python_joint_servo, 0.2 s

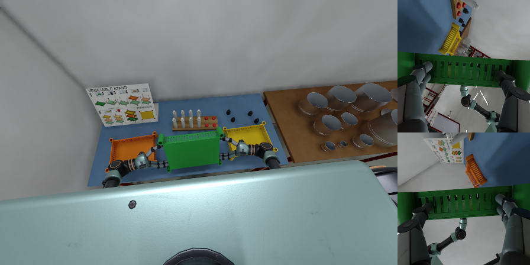R joints -9 19 68 106 -81 87, 362 -161 218, 23 96 -15, -46 -3 -89, 122, tips 0 -70 145, 12 66 147, -12 72 146. L joints -11 18 69 108 -79 86, 355 160 217, 26 -96 -14, 46 0 89, 121, tips 0 70 145, 12 -66 148, -12 -71 145. Torso joints 932. Base. Camera 114 -7 933, 45 -5 -89, -11 -99 0
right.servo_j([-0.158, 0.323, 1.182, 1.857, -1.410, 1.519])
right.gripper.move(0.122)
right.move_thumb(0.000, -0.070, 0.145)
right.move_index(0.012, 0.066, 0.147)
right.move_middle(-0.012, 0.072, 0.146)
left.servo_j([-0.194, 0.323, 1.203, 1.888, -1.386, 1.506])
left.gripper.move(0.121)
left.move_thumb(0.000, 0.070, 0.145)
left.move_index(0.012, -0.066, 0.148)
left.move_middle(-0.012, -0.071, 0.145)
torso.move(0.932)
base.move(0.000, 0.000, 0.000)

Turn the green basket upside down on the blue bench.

right.servo_j([-0.237, 0.321, 1.346, 1.764, -1.267, 1.786])
right.gripper.move(0.107)
right.move_thumb(0.000, -0.066, 0.146)
right.move_index(0.012, 0.067, 0.147)
right.move_middle(-0.012, 0.065, 0.148)
left.servo_j([-0.274, 0.320, 1.370, 1.794, -1.237, 1.775])
left.gripper.move(0.107)
left.move_thumb(0.000, 0.066, 0.146)
left.move_index(0.012, -0.068, 0.147)
left.move_middle(-0.012, -0.065, 0.147)
